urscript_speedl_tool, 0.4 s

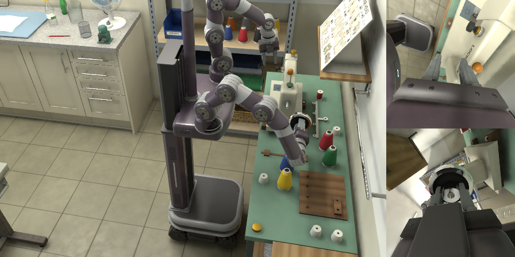R 445 1221 1350, 25 1 97, -27 96 6, 40. L 346 1091 1699, 14 99 0, 99 -14 1, 44. Base. Camera 1418, -3 67 74, 100 4 0

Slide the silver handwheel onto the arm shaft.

speedl(in_tool([-0.006, -0.004, 0.008, -0.01, -0.09, -0.04]), a=5) # right
rq_move(175) # right
speedl(in_tool([0.000, 0.000, 0.000, 0.00, 0.00, 0.00]), a=5) # left
rq_move(136) # left
set_base([0.000, 0.000, 0.000])
